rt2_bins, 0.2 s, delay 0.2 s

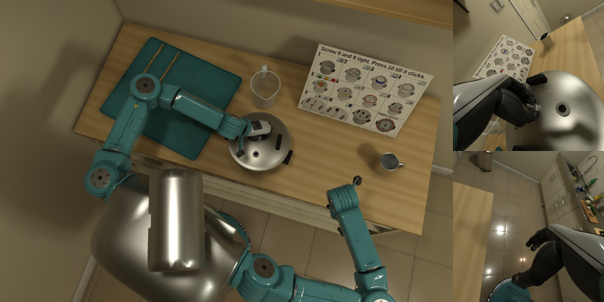R 331 -382 237, 14 27 -95, -41 -86 -30, 66, tips 15 7 124, 21 88 125, 4 88 125. L 462 -21 188, 0 1 -100, -81 59 0, 15, tips 15 -32 124, 24 -61 125, 6 -62 125. Base. Camera 60 -190 1395, 23 19 -95, 51 -86 -5

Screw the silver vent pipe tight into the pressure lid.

0 128 128 128 128 128 128 80 128 128 128 128 128 128 128 128 128 128 129 128 127 127 76 255 128 128 128 128 128 128 128 128 128 128 128 128
